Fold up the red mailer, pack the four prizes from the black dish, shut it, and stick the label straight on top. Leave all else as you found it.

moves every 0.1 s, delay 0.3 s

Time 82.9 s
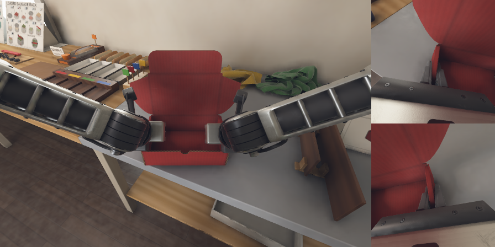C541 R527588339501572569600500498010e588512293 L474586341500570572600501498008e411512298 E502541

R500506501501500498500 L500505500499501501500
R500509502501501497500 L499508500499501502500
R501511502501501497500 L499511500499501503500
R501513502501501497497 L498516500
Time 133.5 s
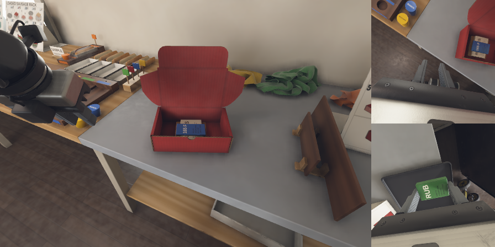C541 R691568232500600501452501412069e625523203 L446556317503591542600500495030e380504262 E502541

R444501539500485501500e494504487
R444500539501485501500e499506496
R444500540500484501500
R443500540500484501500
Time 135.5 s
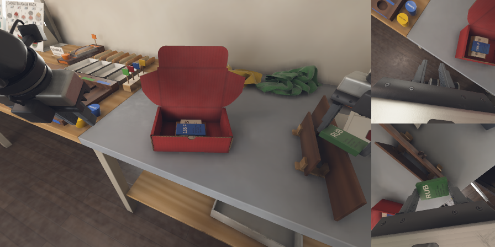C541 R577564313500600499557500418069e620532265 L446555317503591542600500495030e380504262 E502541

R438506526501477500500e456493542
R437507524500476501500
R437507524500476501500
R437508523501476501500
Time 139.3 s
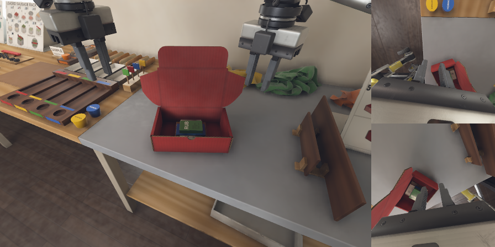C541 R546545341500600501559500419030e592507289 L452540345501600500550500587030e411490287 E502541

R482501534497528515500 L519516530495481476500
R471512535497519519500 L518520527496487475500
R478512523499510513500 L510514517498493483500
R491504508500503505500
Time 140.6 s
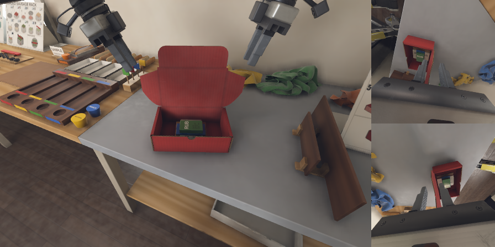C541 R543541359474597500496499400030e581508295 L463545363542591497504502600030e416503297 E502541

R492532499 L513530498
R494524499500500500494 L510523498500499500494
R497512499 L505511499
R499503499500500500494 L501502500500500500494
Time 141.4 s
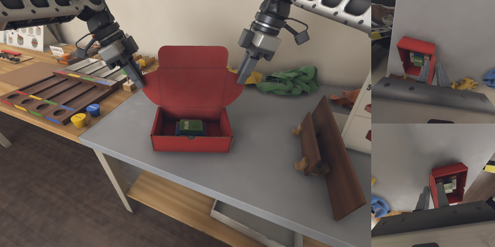C541 R539554359475597500496499400019e584514295 L469558361542591497504502600018e415507298 E502541

hold
R500500500500500500497 L500500500500500500497
hold
hold
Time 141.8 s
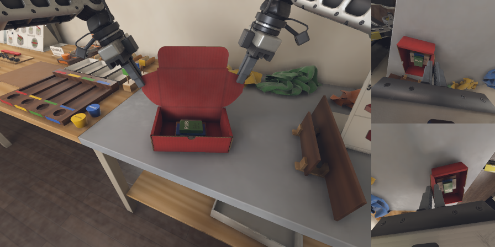C541 R539554359474597500496499400007e584514295 L469558361542591497504502600006e415507298 E502541

R500500500500500500497
R499500497500509500500 L501500496500491500500e492492493
R498500491501525500500 L502500489501475500500e478481480
R497500487502537500504 L504500483502463500500e475474474
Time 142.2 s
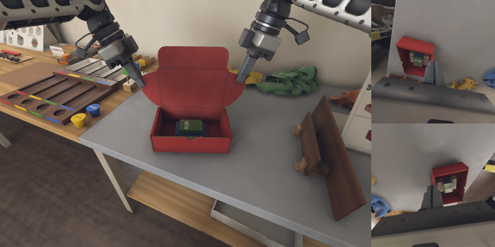C541 R539554359474597500496499400002e584514295 L469558361542591497504502600002e415507298 E502541

R495501487501541500500 L506500482501460500500e481478476
R493500489499541500500 L509500485499459500500e494477482
R491500490499541500500 L511500487499459500500e509470486
R489501491500541500500 L513500489499459500500e524462488
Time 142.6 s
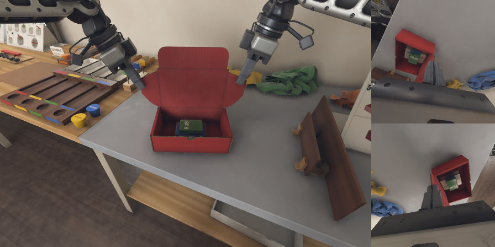C541 R538554355476596512458501409002e593511290 L470558357540591515465499594002e406498289 E502541

R488501493500541500500 L515500490499459500500e536462491
R487501494500540501500e485483502 L515500492500459500500e540470496
R487501495502539501500 L516501493502460500500e538481501
R488503493506535501500 L514503493506465499500e531489503
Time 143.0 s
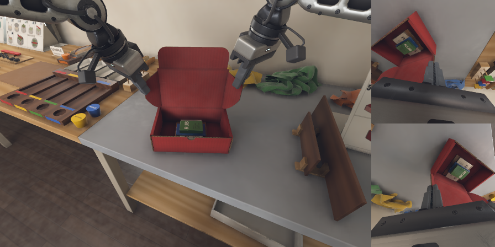C541 R534554351487596523414501449002e592506288 L474558351525590535418500557002e414484283 E502541

R490505490511526502500 L511506491511474498500e522493501
R494508487516516501500 L506509489516484498500e514496500
R497511485520507500500 L502512488520493499500e505502504
R499514485523502500500 L500514488522498500500e499512512
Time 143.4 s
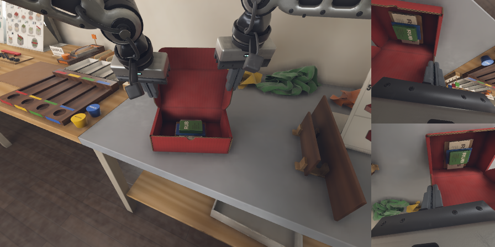C541 R529555348501594533400500501002e588499287 L480559347503587549400500506002e427478283 E502541

R500515485523500500500 L500516489523500500500e497523522
R501517486522500499500 L501516491524500499500e500533529
R500518487522501499500 L501517492524500499500e505542533
R499515490518501500500 L501514494519500499500e508539527
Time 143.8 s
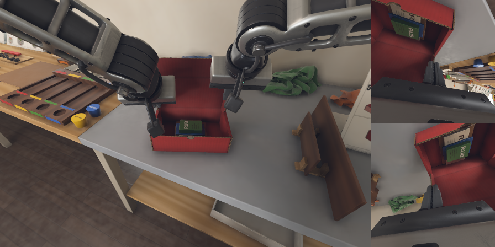C541 R528558343504582558401498510002e591497285 L481563343499571570400502497002e428479285 E502541

R499508494509500500500 L501507497510500500500e505521514
hold
hold
hold
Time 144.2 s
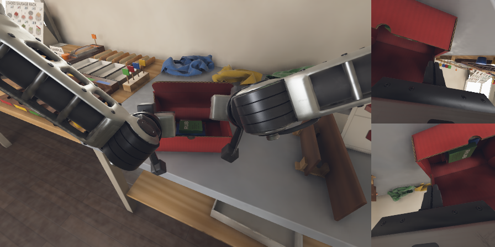C541 R528564337505559581401496509002e590500287 L481570339501544590400505498002e429495297 E502541

R500501500499500500514
hold
R500500501 L500500500500500500500
L500500500
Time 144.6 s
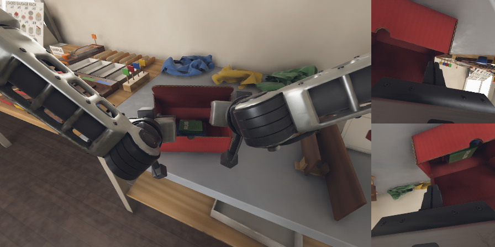C541 R528565337505557582401496509003e589501288 L481570339500542591400505498002e430496298 E502541

R502495494
R507485479
R516479473499498499500
R530481481497493497500
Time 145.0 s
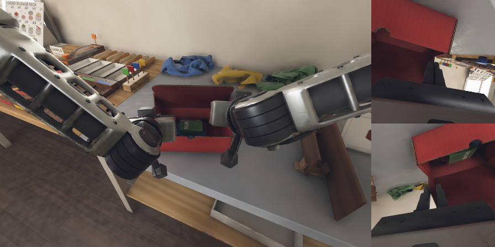C541 R528565337505558582401496509016e590500287 L481570339500542591400505498002e430496298 E502541

R531484491493486493500
R519482496488478488500
R505478498485472485500e520485462
R500476499485470485500e509483471
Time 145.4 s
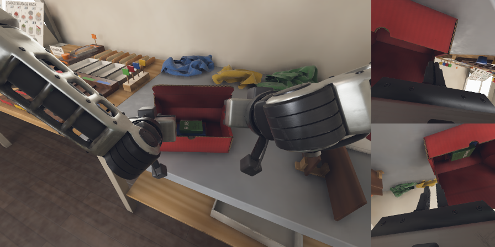C541 R537557328501560580400499502016e605498273 L481570339501542591400505498002e430496298 E502541

R500476499485471486500e503489484
R500477499484470485500
R498477499484468484509
R493480501483467484500
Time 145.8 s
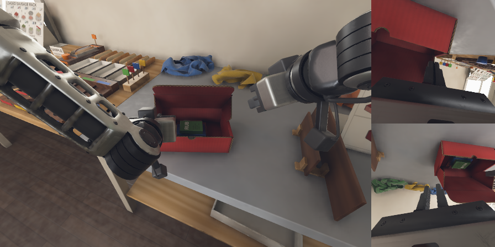C541 R540548327486577563409515462016e611493260 L481570339501542591400504499002e430496298 E502541

R488484506483468484525
R479492516485469485500
R470499524486471486519
R465503528486473486500
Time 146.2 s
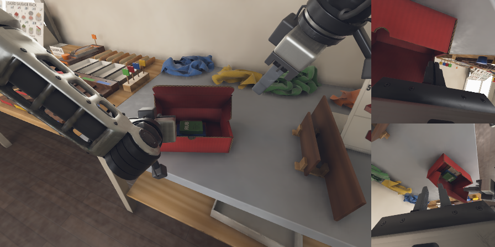C541 R538539327483592534440518422039e603490268 L481570339500542591400504498002e430497298 E502541

R464504528487474487504
R462510522491481491500
R460517513495489495500
R472518503499495498500
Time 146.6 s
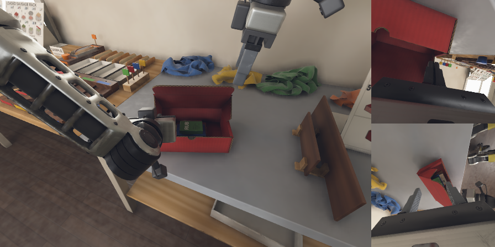C541 R525538337494600508481506402066e578490287 L481570339500542591400504498002e430496298 E502541

R489514495e495500501
R499513491
R501516490
R501519492
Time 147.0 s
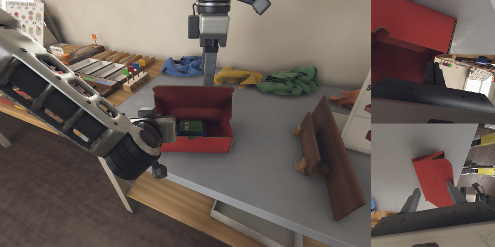C541 R512544341500600499497499400066e565493292 L481570339501542591400504499002e430497298 E502541

R501520495
R501520497
R501520499
R501519501
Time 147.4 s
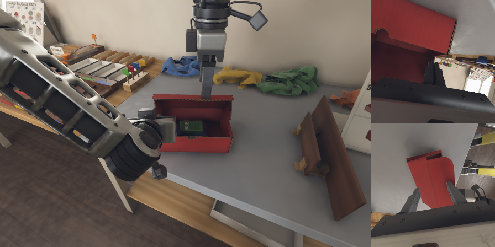C541 R512550338500600500497500400066e568494292 L481570339501542591400504499002e430497299 E502541

R501518503
R501513503
hold
R500503502
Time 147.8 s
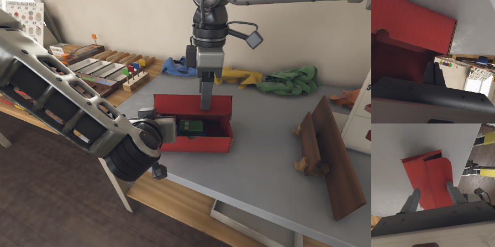C541 R512556337499600500497500400066e569496293 L481570339501542591400504499002e430497299 E502541

hold
hold
hold
hold
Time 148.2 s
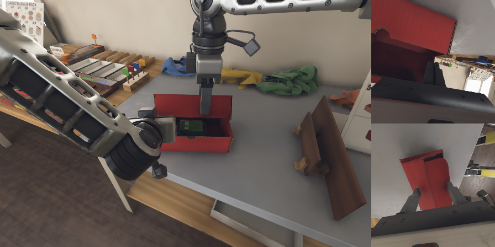C541 R512559338500600500497500400066e568498294 L481570339501542591400505499002e430497298 E502541

hold
L500498500
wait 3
R501495496501501500497
R501488491501501500494
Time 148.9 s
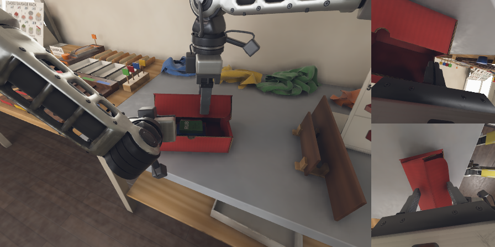C541 R512559338500600500497500400066e568498294 L481570339501542591400504499002e430496298 E502541

R500484489501500500494 L500499499
R500485489500500500494 L500499499500500500514
R500491493500500500494
R501497498500500500495
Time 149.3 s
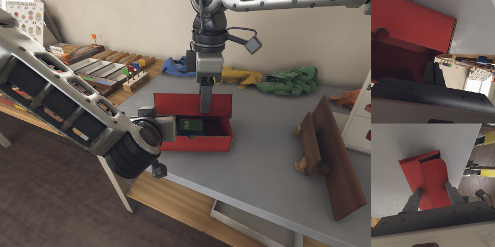C541 R512556336500600500496500400057e570495292 L481570339500542591400504498002e430496298 E502541

R500500500
L499500497
L496493483
L489486471e491488491
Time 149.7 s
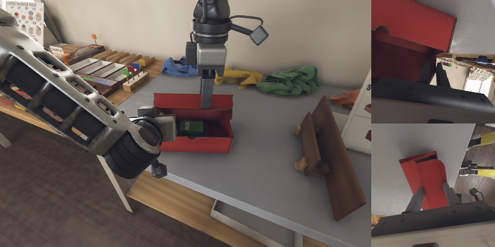C541 R512553333500600500496500400049e571494291 L481569339500542591400504498016e430496298 E502541

L474488480498501499500e465493485
L463494501494501498500e433508477
L470496522484503497500e422518468
L487492535475507494503e437517466
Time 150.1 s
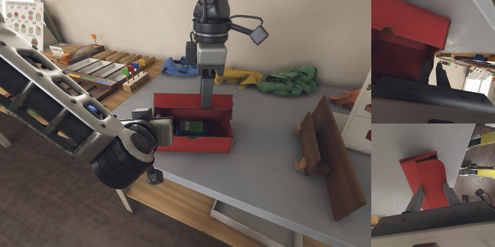C541 R512553333500600500496500400049e570494291 L479567332501543591400504499016e428494296 E502541

L499487540472508492500e463514478
L503486539472508492500e485514495
L504487538473508492500e500517509
L504487536473509492500e512516519
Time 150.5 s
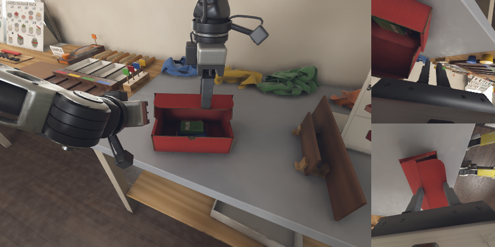C541 R512553333500600500496500400049e570494291 L468563341509565576401511503019e397500283 E502541

L509491532474508493517
L518497529476507494500
L528506523480506495527
L536517515485504497500
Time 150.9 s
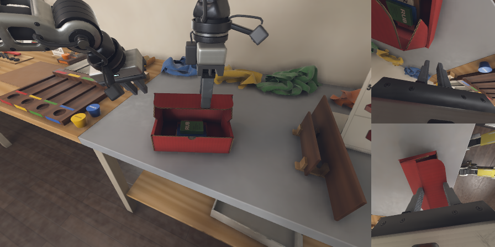C541 R512553333500600500496500400049e570494291 L469557357525587542403524507034e402506290 E502541

L541524508489502500527
L543526506491501501500
L541528505492501500510
L535534502492501500500
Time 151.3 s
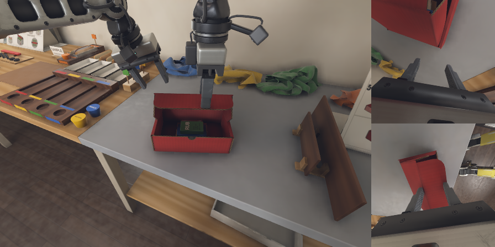C541 R512553333500600500496500400049e570494291 L482562365532594515405531506078e422512302 E502541

L528539497491501501500
L522540492492501501500
L515533490494501500500
L507518493
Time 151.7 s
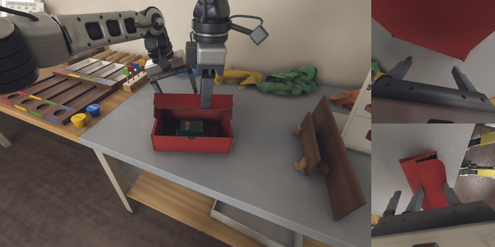C541 R512553333500600500496500400049e570494291 L499575366531595501405531504100e442522308 E502541

L501505496
L499500498500500500500
hold
hold
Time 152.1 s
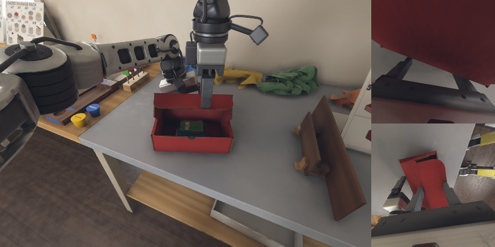C541 R512553333500600500496500400049e570494291 L504586363531595494405531503100e445527308 E502541

hold
R501505500503501499500
R502511500506501499506
R502516501508501500500
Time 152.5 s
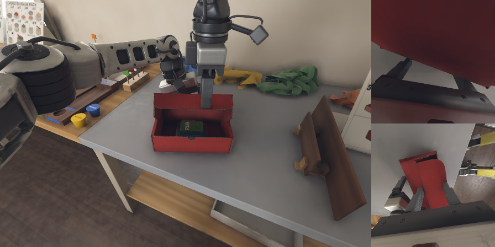C541 R512553333500600500496500400049e570494291 L504586363531595494405531503100e445527308 E502541

R501519503509500500504e505497497
R500520505510500500500
R500521505512500499500
R501522505512500499500
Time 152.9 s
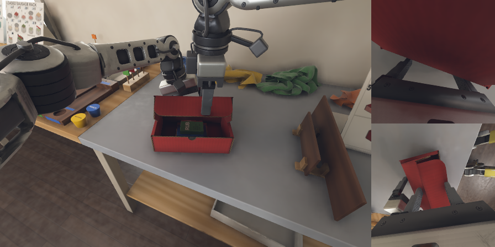C541 R512558334500599511495511401059e573493290 L504586363531595494405531503100e445527308 E502541

R501521505512500499496
R500516503510500500500
R500511501507500500494
R500508500502500500500
